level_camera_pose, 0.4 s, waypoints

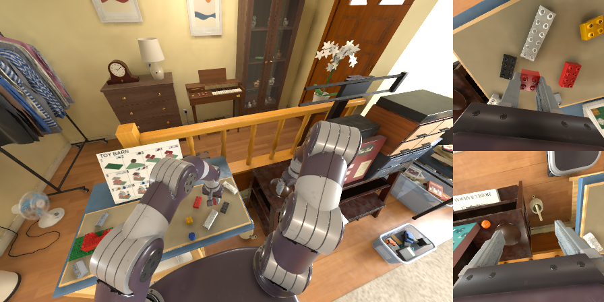R 300 642 408, 0 100 0, -96 0 -29, 94. L -63 727 395, 1 100 0, -97 1 25, 30. Base. Camera 821, 0 69 72, 100 0 0
R575660352500600500404500471094 L484682349501600500403501525030 B500500500

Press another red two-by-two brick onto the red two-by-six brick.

L443681337500600499400500505020
